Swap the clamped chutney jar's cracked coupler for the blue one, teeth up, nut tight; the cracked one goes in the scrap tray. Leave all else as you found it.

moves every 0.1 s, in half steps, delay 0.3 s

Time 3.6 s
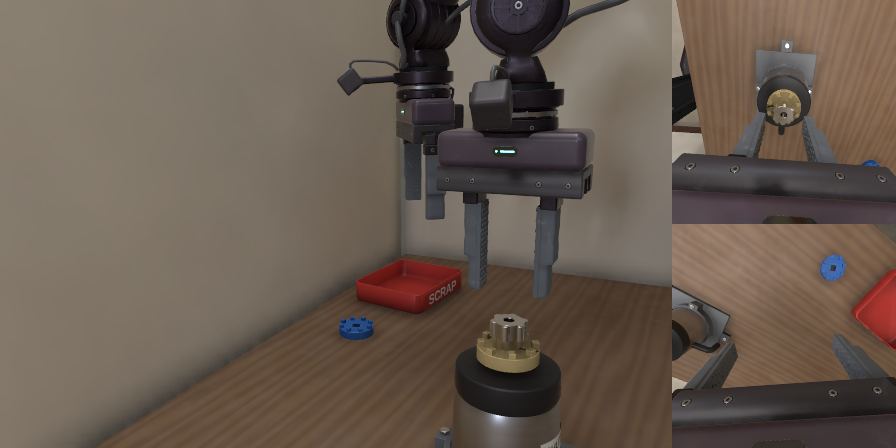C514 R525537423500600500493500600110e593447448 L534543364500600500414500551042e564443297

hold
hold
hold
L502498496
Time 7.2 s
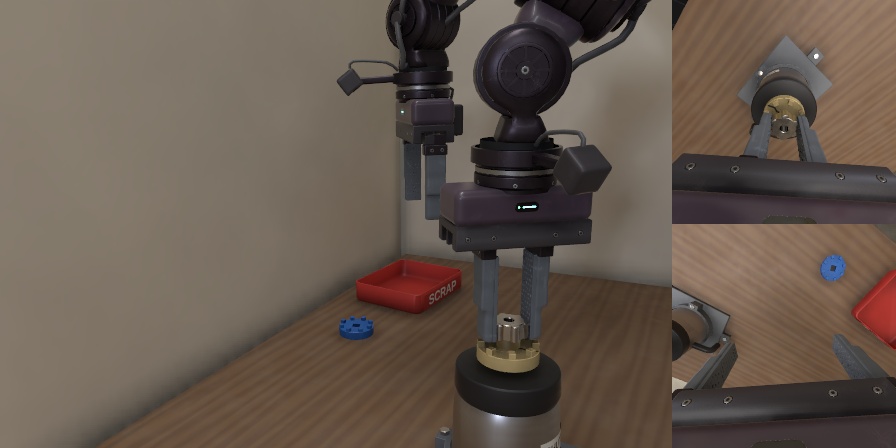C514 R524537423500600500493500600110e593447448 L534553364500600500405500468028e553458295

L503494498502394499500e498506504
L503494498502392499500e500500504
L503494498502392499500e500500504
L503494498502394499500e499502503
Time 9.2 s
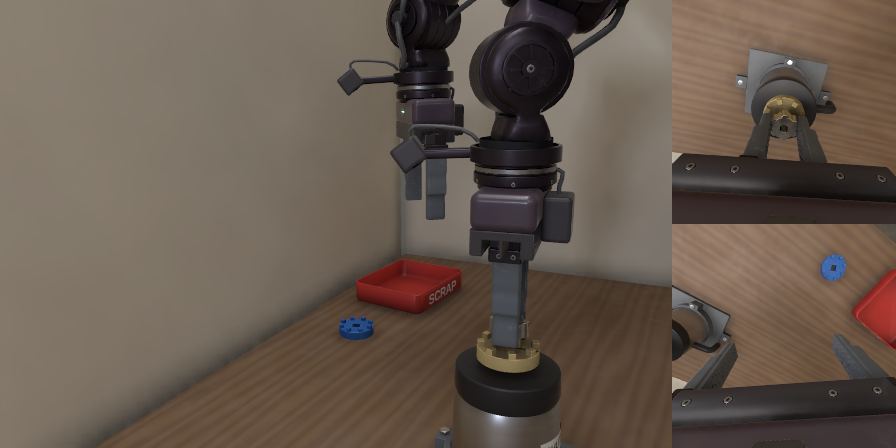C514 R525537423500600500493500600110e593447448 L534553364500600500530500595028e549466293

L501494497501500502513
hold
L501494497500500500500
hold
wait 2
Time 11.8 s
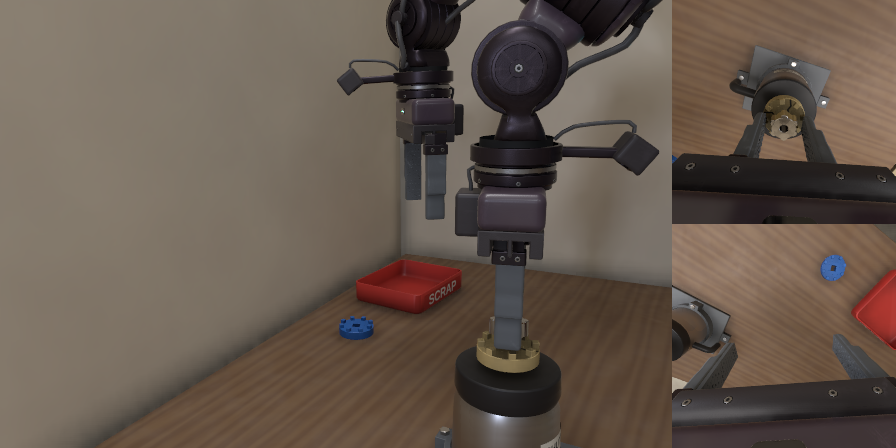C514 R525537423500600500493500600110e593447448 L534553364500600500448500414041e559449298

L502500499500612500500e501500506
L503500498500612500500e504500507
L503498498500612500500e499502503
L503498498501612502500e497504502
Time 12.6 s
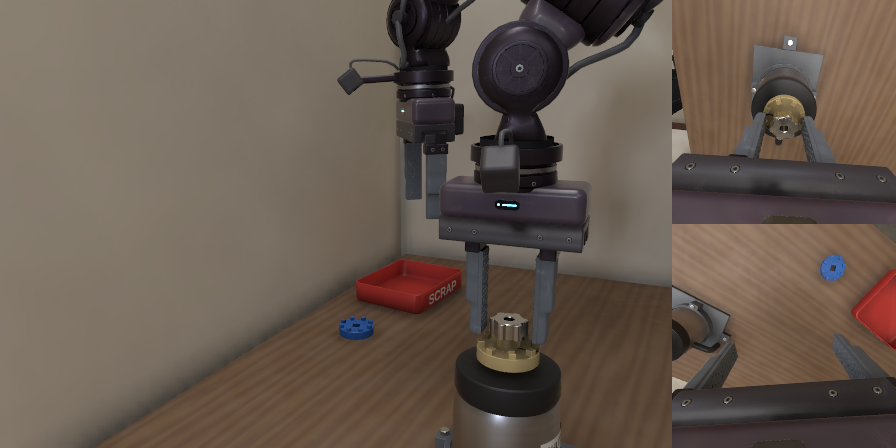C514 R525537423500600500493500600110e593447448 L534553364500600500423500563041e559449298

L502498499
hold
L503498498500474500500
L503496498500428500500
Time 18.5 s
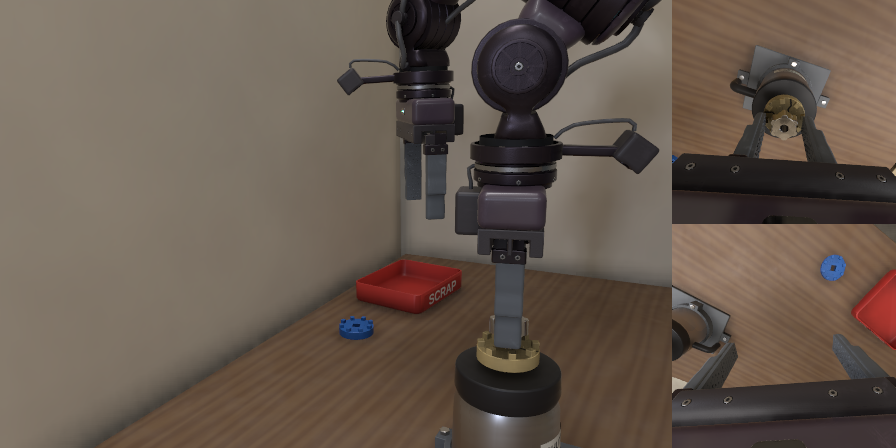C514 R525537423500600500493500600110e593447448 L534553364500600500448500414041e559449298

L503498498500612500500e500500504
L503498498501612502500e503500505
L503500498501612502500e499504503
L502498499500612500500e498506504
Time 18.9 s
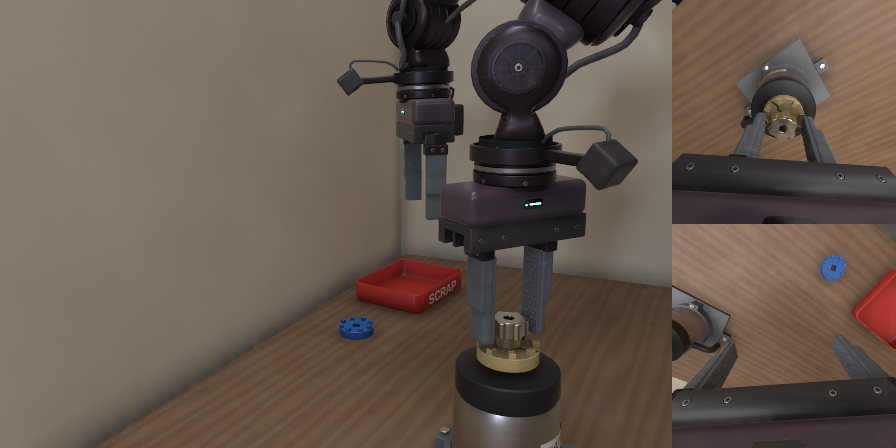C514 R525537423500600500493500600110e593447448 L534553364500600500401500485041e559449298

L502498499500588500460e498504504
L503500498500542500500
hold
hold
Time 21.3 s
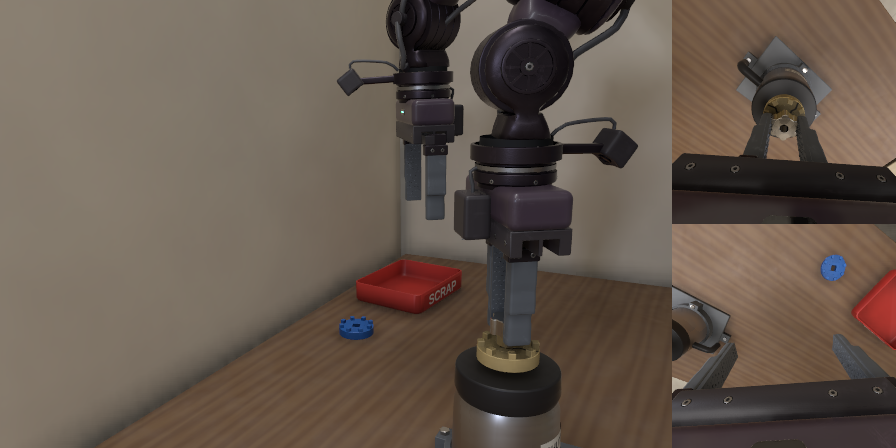C514 R525537423500600500493500600110e593447448 L534553364500600500529500404028e551461294

L503494498502386499500e501500502
L503494498500388500500e502498503
L503494498500388500500e502496503
L502494499502388499500e499502503
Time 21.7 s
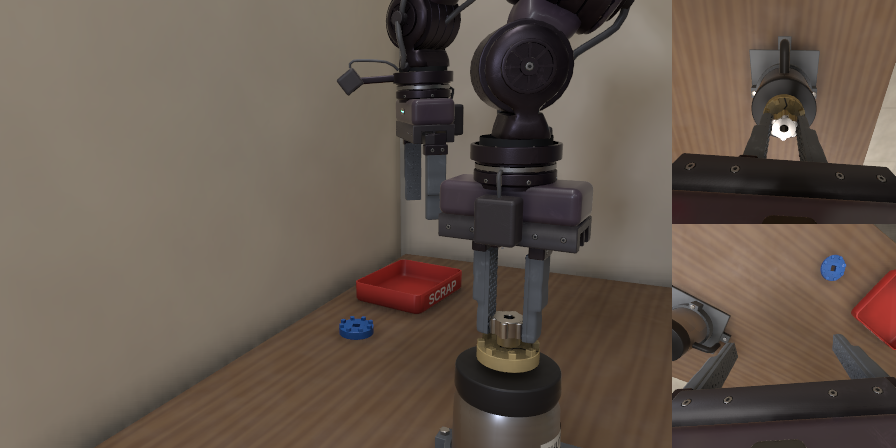C514 R525537423500600500493500600110e593447448 L534553364500600500592500461028e551462294

L502494499500388500500e501500502
L502494499500386500500e498506501
L502494499500386500500e496510500
L502494499500388500500e496510500
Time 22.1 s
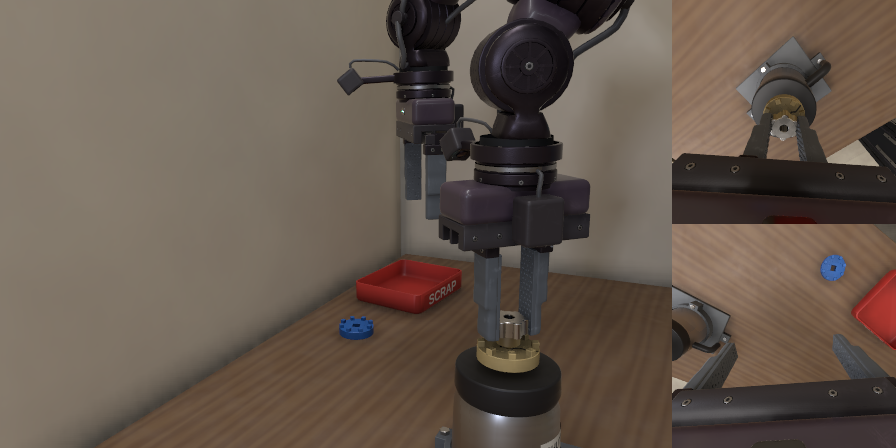C514 R525537423500600500493500600110e593447448 L534553364500600500589500545028e551461294

L501494497500414500500
L501494497500460500500
L501494497501490502500
hold
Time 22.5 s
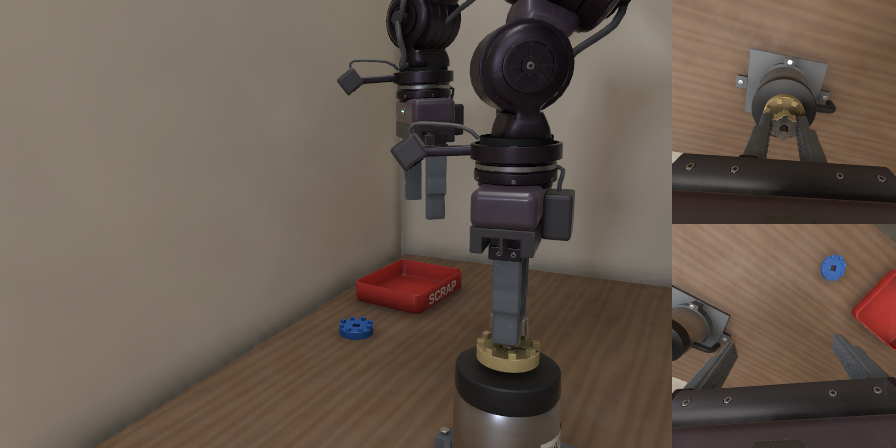C514 R525537423500600500493500600110e593447448 L534553364500600500530500595028e549464293

hold
L501494497500500500513
hold
hold
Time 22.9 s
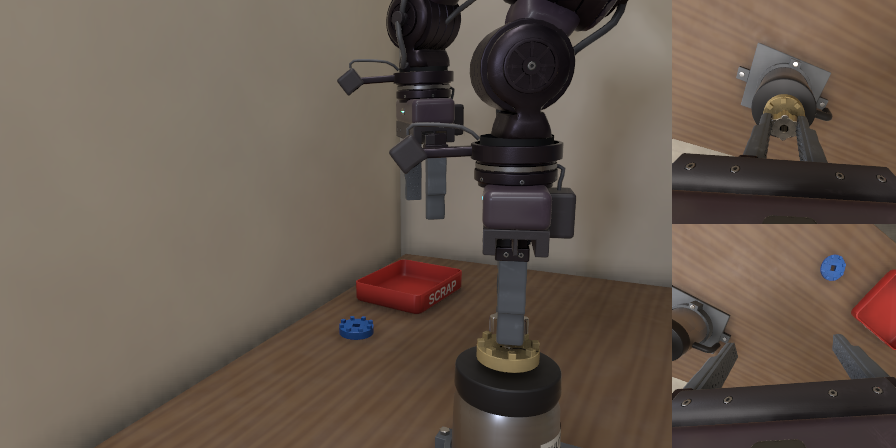C514 R525537423500600500493500600110e593447448 L534553364500600500526500597028e549465293

hold
hold
hold
L503500498500528500500
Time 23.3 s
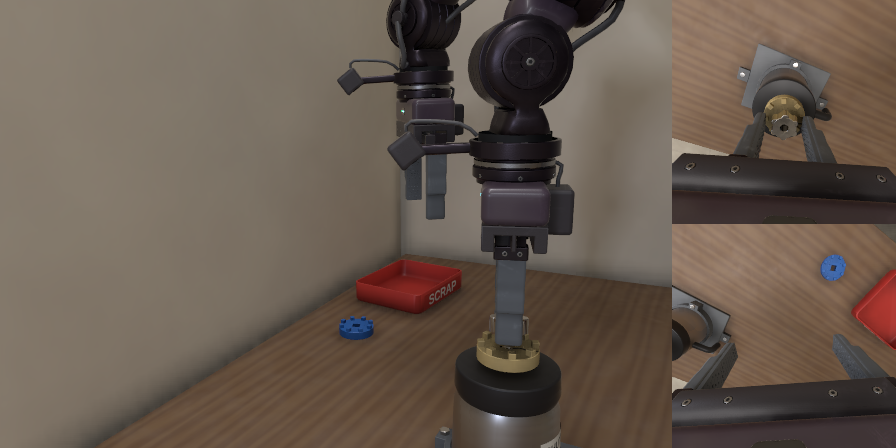C514 R525537423500600500493500600110e593447448 L534552364500600500526500597041e549464293

L503498498501574502500e511478507
L503498498501602502500
L503498498500610500500e519468512
L503500498500612500500
L503500498500612500500
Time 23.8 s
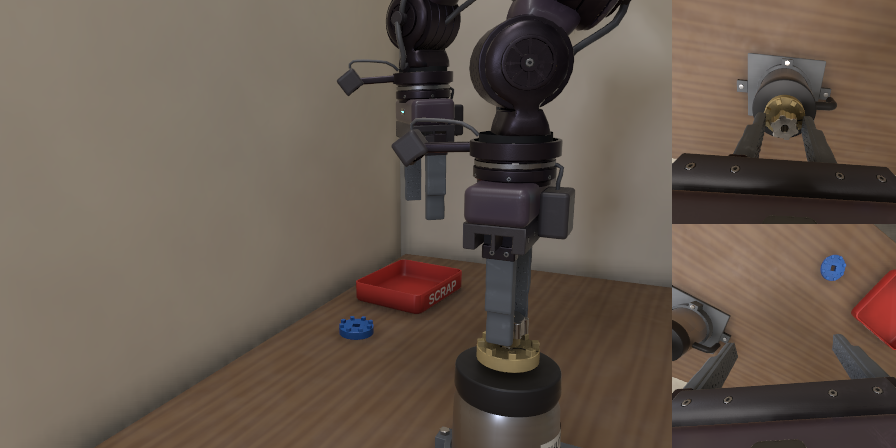C514 R525537423500600500493500600110e593447448 L534552364500600500567500574041e551460294

L503498498500614500500e521470515
L502498499501614502500
L502498499501612502500
L502500496500612500500
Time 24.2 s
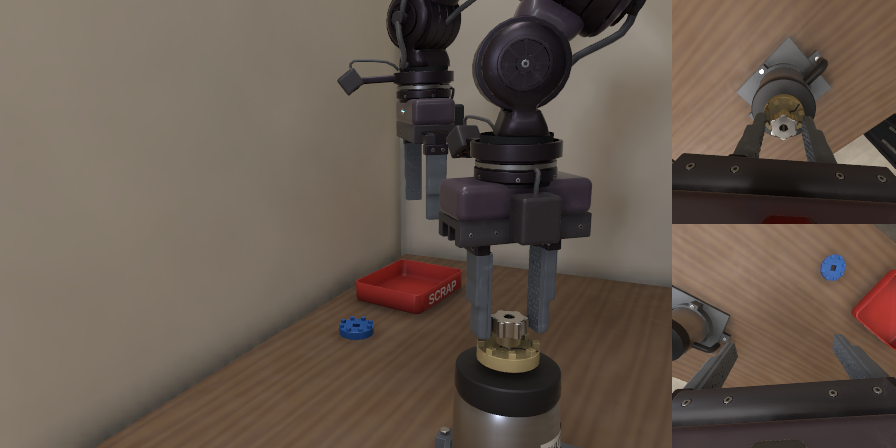C514 R525537423500600500493500600110e593447448 L534552364500600500600500495041e556453296

L502500496500612500500e507496508
L503498498500612500500e499504503
L502498499501612502500e500502504
L501498497501612502500e500500504
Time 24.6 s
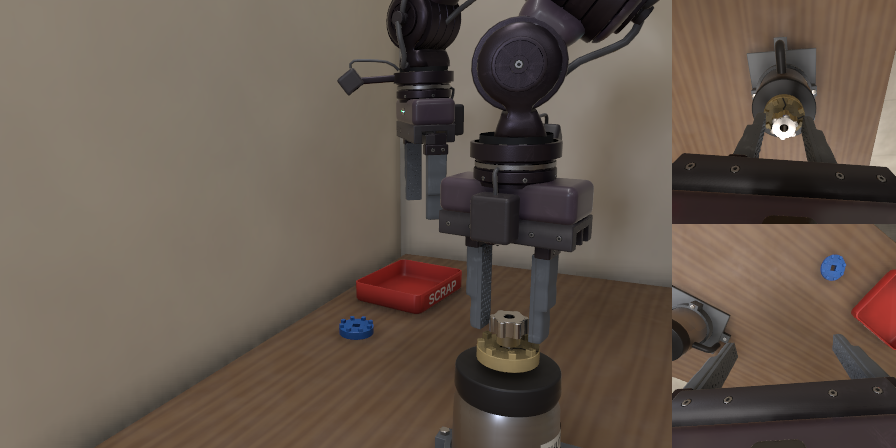C514 R525537423500600500493500600110e593447448 L534552364500600500561500421041e559449298

L503498498500612500500e498504504
L503498498500612500500e497506502
L502500499501612502500e497506502
L502500499501612502500e500502504
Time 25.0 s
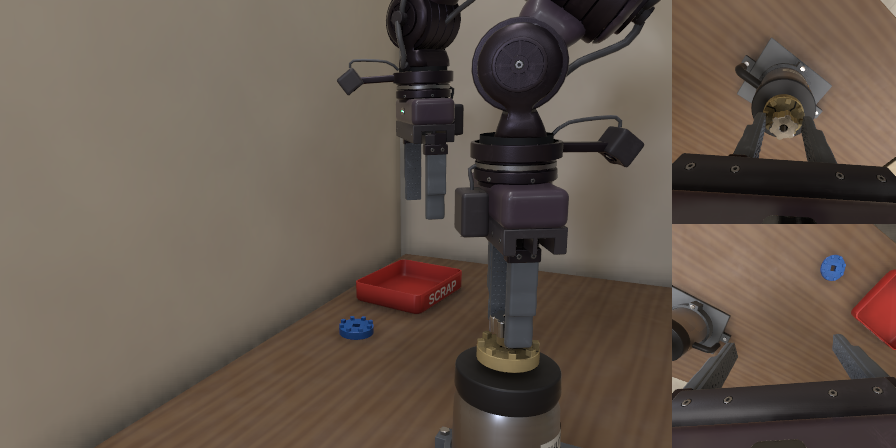C514 R525537423500600500493500600110e593447448 L534552364500600500478500402041e559449298

L503500498500612500500e501500506
L502498496500612500500e500502504
L502498499500612500500e499504503
L503498498500614500500e497506502
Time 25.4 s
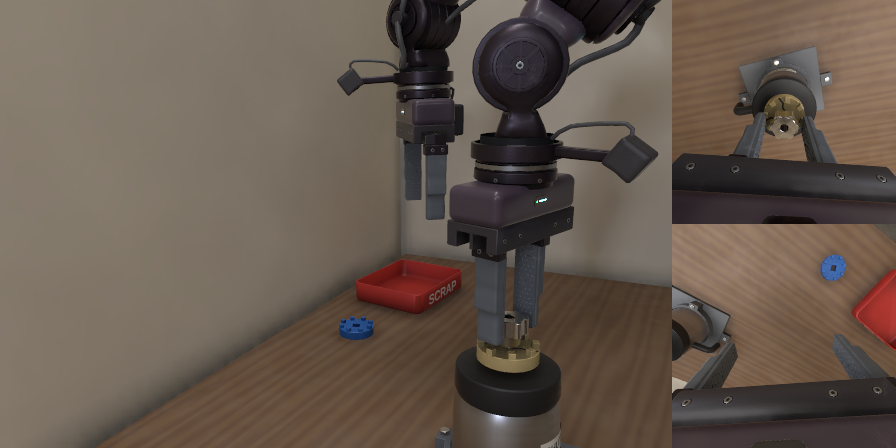C514 R525537423500600500493500600110e593447448 L534553364500600500411500454041e559449298

L503500498500614500500e496506500
L502500496500612500500e500502504
L501498497500586500460e499504503
L502498499500540500500
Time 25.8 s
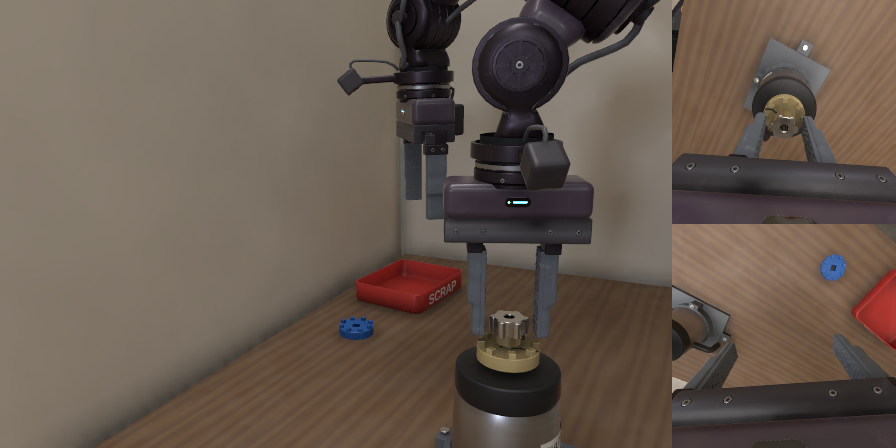C514 R525537423500600500493500600110e593447448 L534553364500600500408500539041e559449298

hold
hold
hold
hold
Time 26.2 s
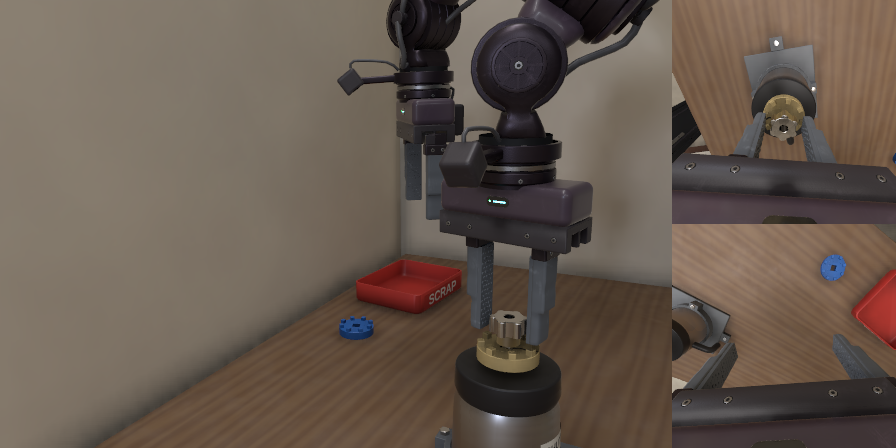C514 R525537423500600500493500600110e593447448 L534553364500600500430500571041e559450298

hold
hold
L503498498501474502500
L503498498501428502500
L503496498500398500500
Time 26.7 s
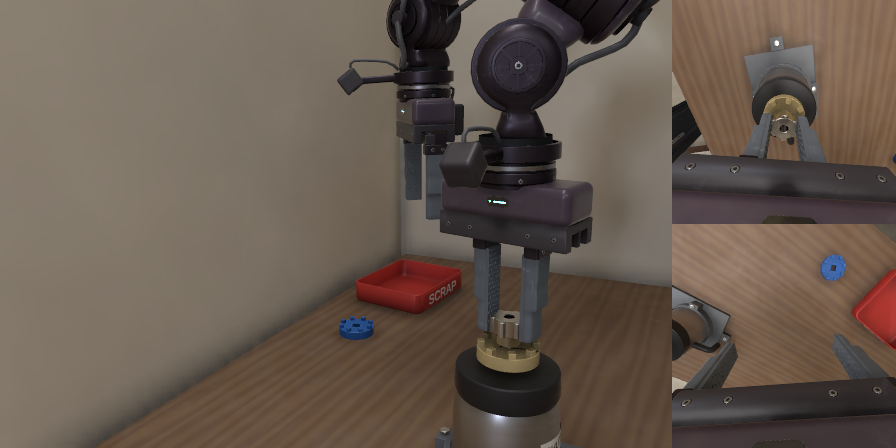C514 R525537423500600500493500600110e593447448 L534553364500600500429501571028e559450298

L503494498500388500500
L503494498501388502500
L503494498500388500500
L502494499500388500500
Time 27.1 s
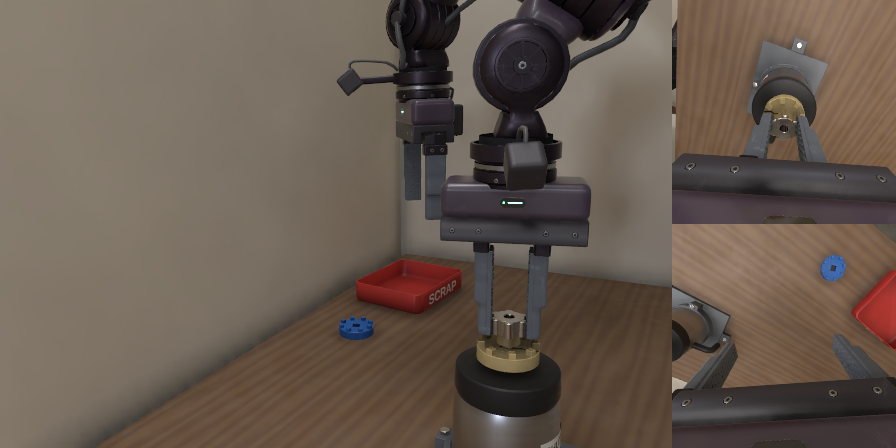C514 R524537423500600500493500600110e593447448 L534553364500600500400500509028e555455296

L502494499500386500500e489522497
L502494499500386500500e496508500
L503494498500388500500e502496503
L503494498500388500500e505492504
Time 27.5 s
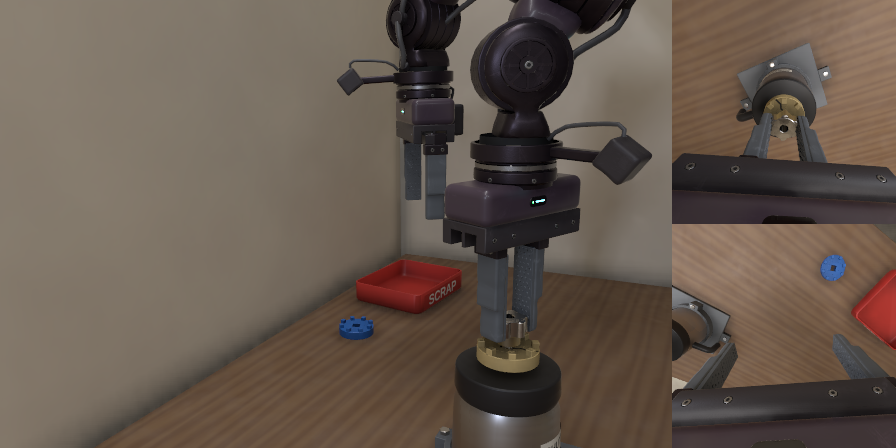C514 R525537423500600500493500600110e593447448 L534552364500600500429500430028e551461294

L502494496500388500500e499502503
L502494496500388500500e499502503
L502494496500388500500e503498505
L502494496500386500500e500502504
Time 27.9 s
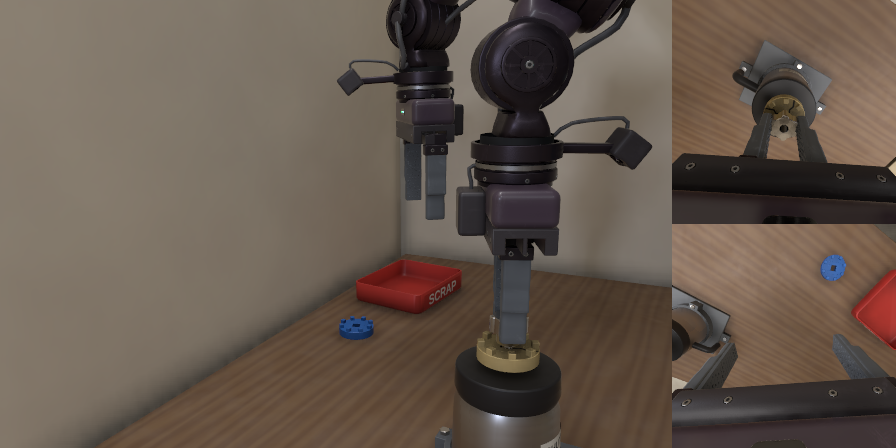C514 R525537423500600500493500600110e593447448 L534552364500600500508500400028e551461294

L502494496500386500500e500500504
L502494496500388500500e500500504
L502494496500388500500e502500503
L502494496500386500500e503496505
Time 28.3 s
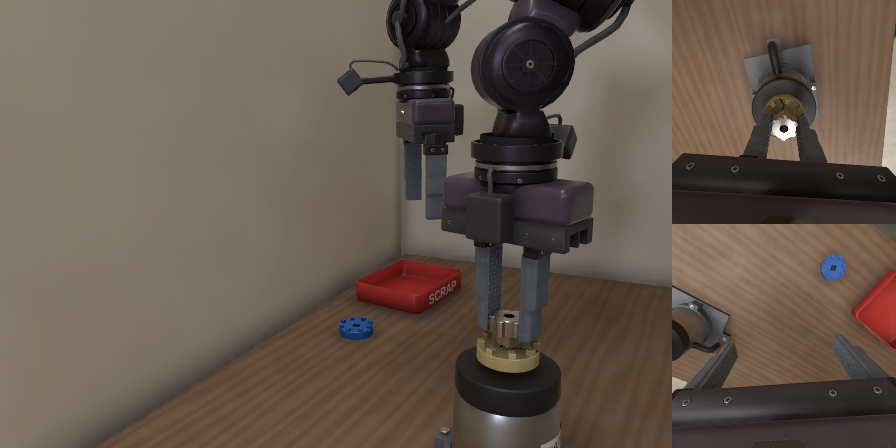C514 R525537423500600500493500600110e593447448 L534552364500600500582500442028e551461294

L502494496500388500500e500502504
L502494496500388500500e500500504
L502494496500386500500e498506501
L503494498500386500500e499504503
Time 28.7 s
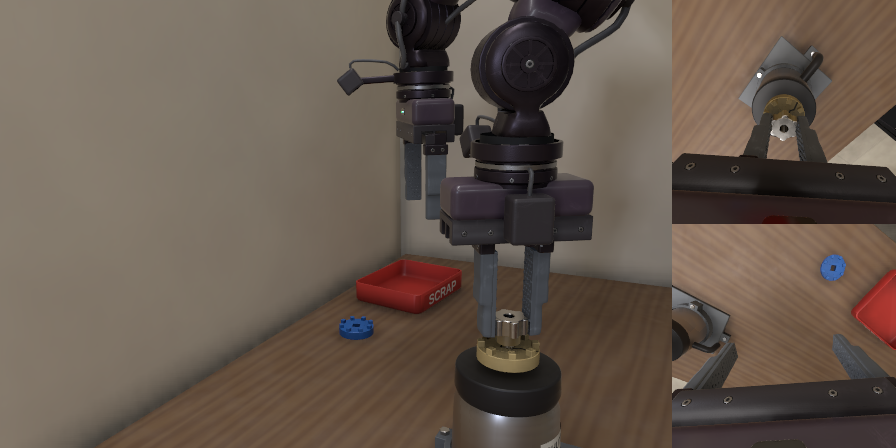C514 R525537423500600500493500600110e593447448 L534552364500600500597500525028e551461294

L503494498502388499500
L503494498500414500500e493516500
L502494496500460500500
hold
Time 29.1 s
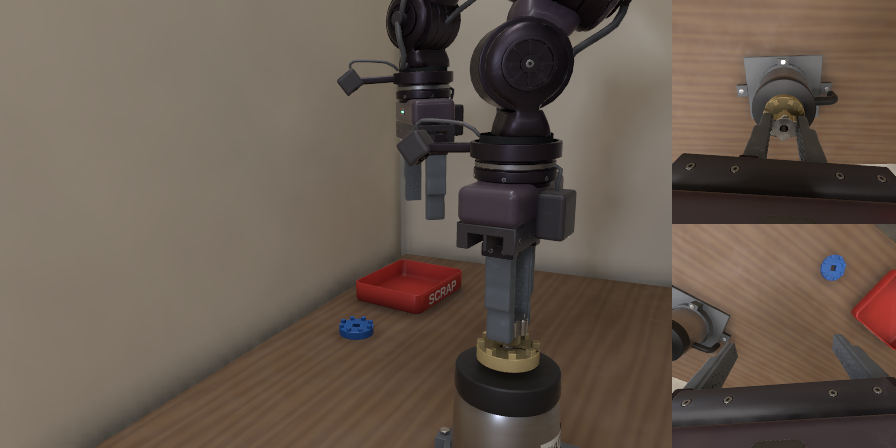C514 R525537423500600500493500600110e593447448 L534552364500600500543500590028e550463293

hold
hold
L502494496500500500513
hold
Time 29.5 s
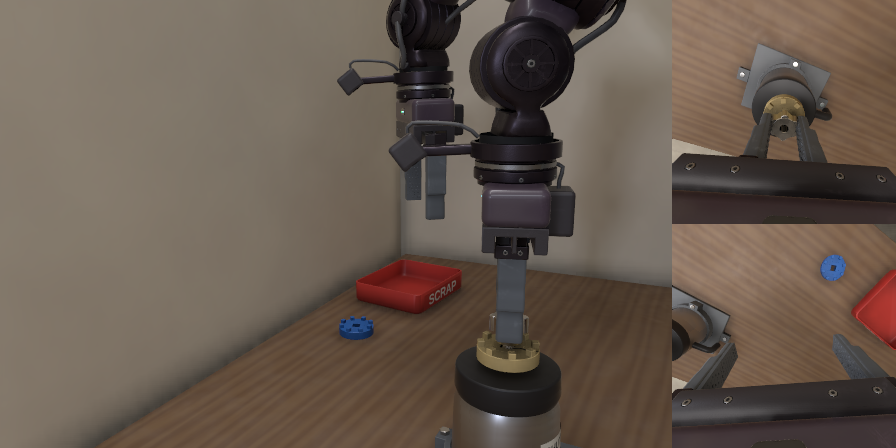C514 R525537423500600500493500600110e593447448 L534552364500600500526500597028e549464293

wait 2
L503496498
hold
L503500501500526500500
L502500499500572500500
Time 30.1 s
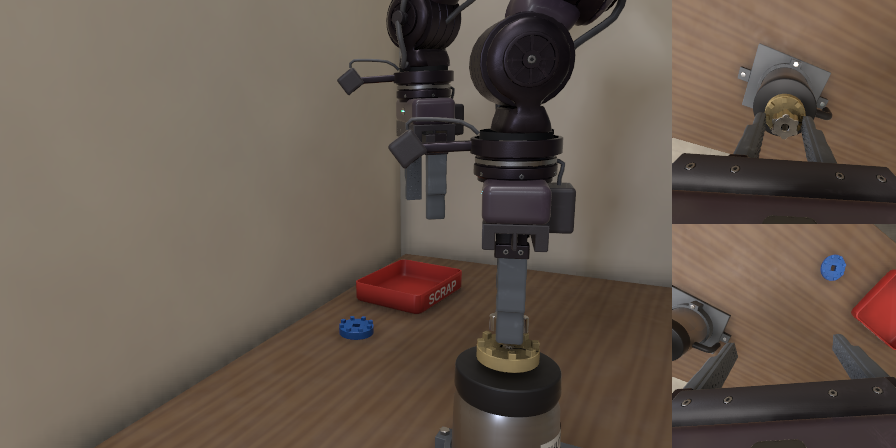C514 R525537423500600500493500600110e593447448 L534551364500600500526500597041e549464293

L503500498501602502500e514472508
L505500497501612502500
L505498497500612500500e519470512
L502498499500612500500
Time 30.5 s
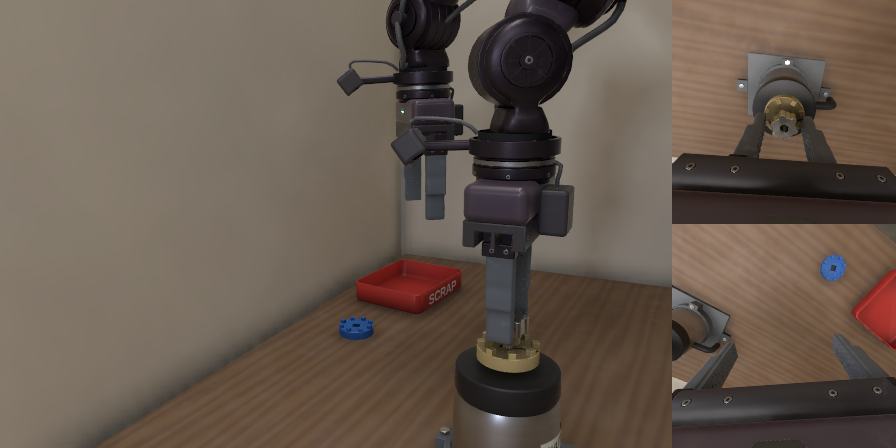C514 R525537423500600500493500600110e593447448 L534552364500600500567500574041e551460294

L502500499500612500500e523470514
L503500498500614500500
L502498496500612500500
L502498496501612502500
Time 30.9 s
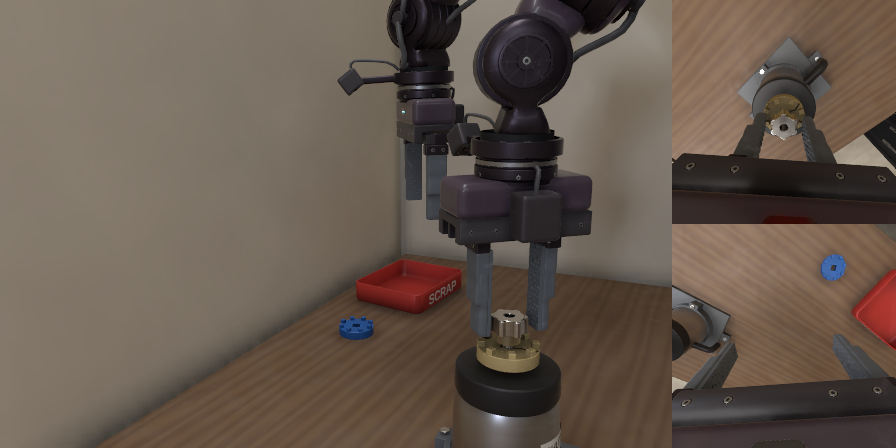C514 R525537423500600500493500600110e593447448 L534552364500600500600500496041e556453296

L503498498501612502500e511488510
L502498499500612500500e501500506
L502498499500612500500e498504504
L501500497500612500500e498504501
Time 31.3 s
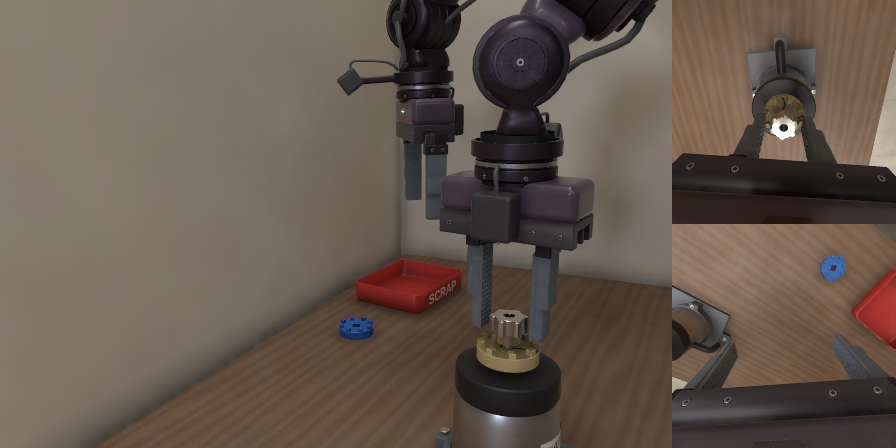C514 R525537423500600500493500600110e593447448 L534552364500600500561500421041e560448298

L502500499501612502500e497506502
L503498498501612502500e497506502
L503498498500614500500e497506502
L502500496500614500500e501500506
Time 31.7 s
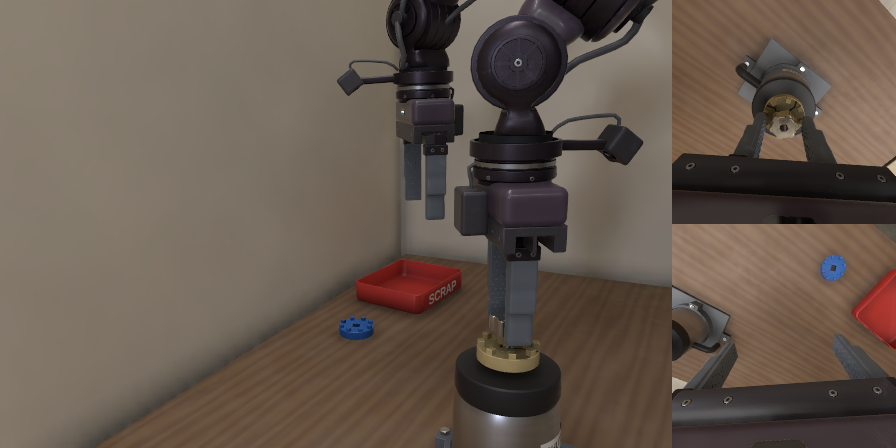C514 R525537423500600500493500600110e593447448 L534552364500600500479500402041e559449298

L503500498500612500500e503498505
L502498499500612500500e499504503
L502498499501612502500e497506502
L502498496501612502500e497504502
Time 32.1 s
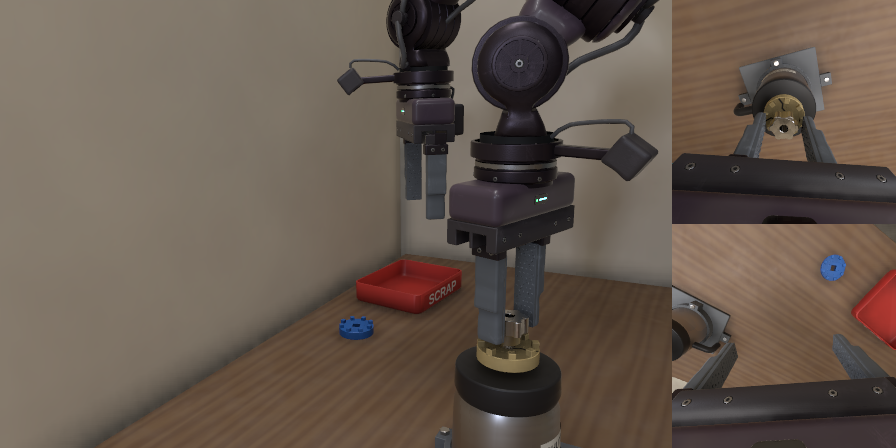C514 R525537423500600500493500600110e593447448 L534552364500600500411500454041e559449298

L502500496500612500500e498504504
L502500499500612500500e501502506
L502498499500586500460e501502506
L503498498500540500500
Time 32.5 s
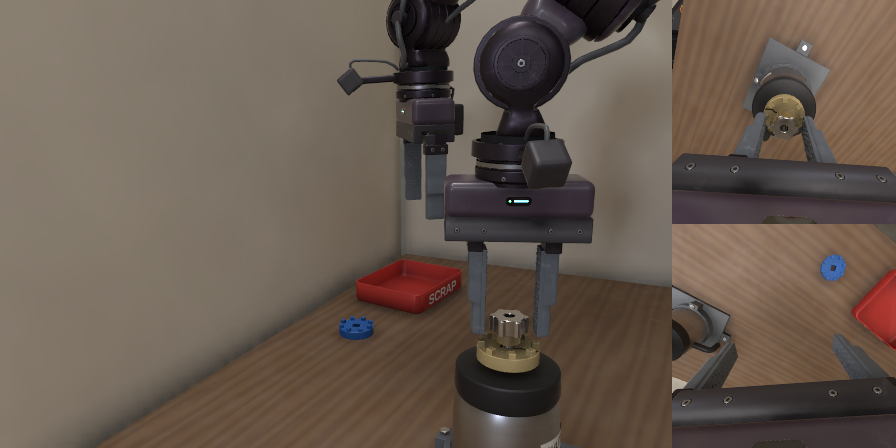C514 R525537423500600500493500600110e593447448 L534552364500600500408500538041e559449298

hold
hold
hold
hold
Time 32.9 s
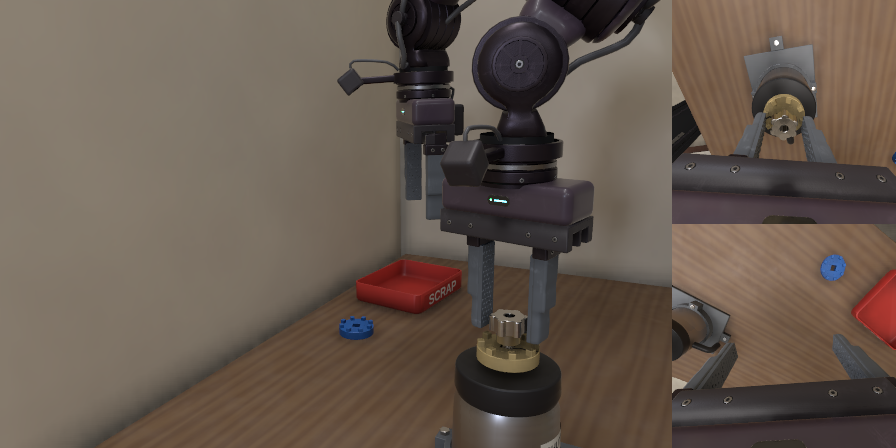C514 R525537423500600500493500600110e593447448 L534552364500600500429500571041e559449298

hold
hold
L503498498500474500500
L503496498500428500500
L503496498500398500500
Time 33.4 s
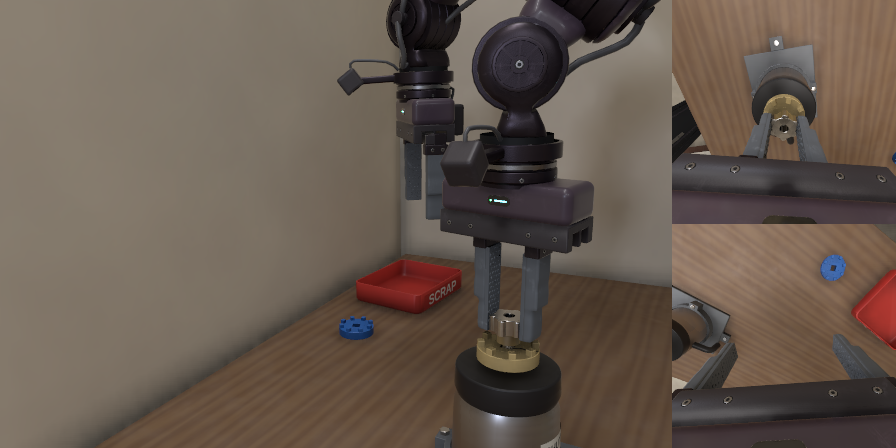C514 R525537423500600500493500600110e593447448 L534552364500600500429500571028e559449298

L502494496500388500500
L502494496500388500500
L502494496500388500500
L502494496500386500500
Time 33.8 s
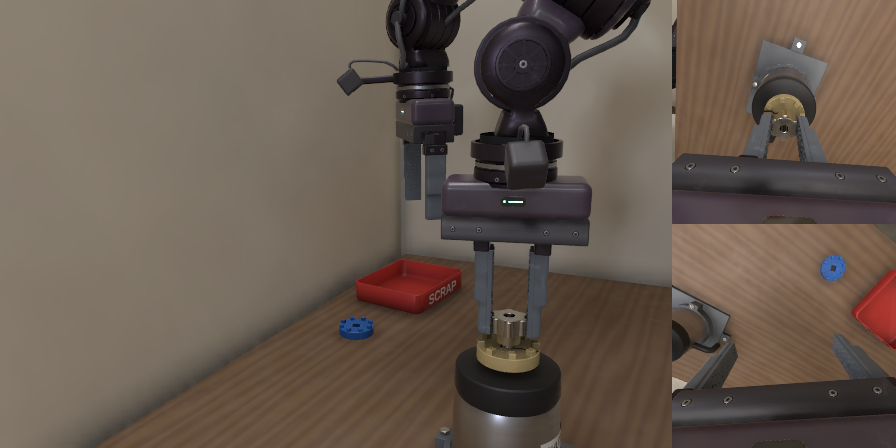C514 R524537423500600500493500600110e593447448 L534552364500600500400500509028e555454296

L503494498500388500500
L503494498500388500500e497510502
L503494498502388499500e504494507
L503494498500388500500e500500504
